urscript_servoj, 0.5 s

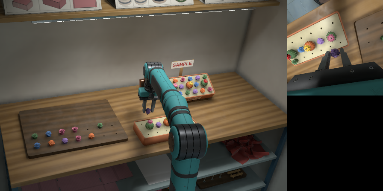R joints 2 4 94 0 82 -2, 701 -21 133, 0 1 -100, -1 100 1, 32. Base. Camera -756 440 1190, 81 -24 -54, -22 -97 10
servoj([0.0348, 0.0732, 1.6351, 0.0058, 1.4339, -0.0426])
rq_move(182)
set_base([0.000, 0.000, 0.0000])

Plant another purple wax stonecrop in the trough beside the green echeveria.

servoj([0.2277, 0.1463, 1.5682, -0.0012, 1.4270, -0.2347])
rq_move(187)
set_base([0.000, 0.000, -0.0001])
